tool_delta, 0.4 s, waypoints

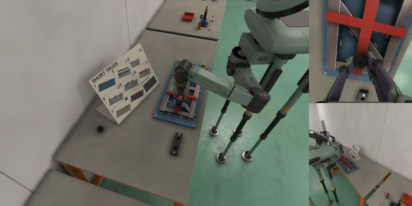R 139 844 738, 0 100 0, 99 0 -12, 32. Base. Camera 919, 0 76 65, 100 0 0

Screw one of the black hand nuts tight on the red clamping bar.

R500499499500500603491 B500501500
